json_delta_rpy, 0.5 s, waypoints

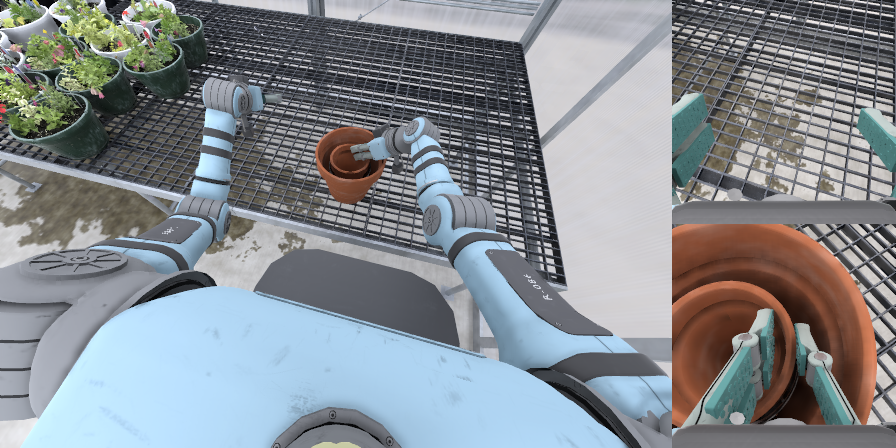R 600 74 150, 36 61 -71, 83 -55 -5, 17. L 612 391 256, 78 24 -57, 29 -96 0, 120. Camera 82 16 681, 43 11 -90, 25 -97 0

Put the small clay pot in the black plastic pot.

{"right": {"position": {"x": -1.3, "y": -0.5, "z": 3.7}, "rotation": {"roll": 0.4, "pitch": 0.5, "yaw": 0.0}, "grip": 0.23}, "left": {"position": {"x": -1.2, "y": 0.1, "z": 0.6}, "rotation": {"roll": -0.1, "pitch": -0.2, "yaw": -0.2}}}
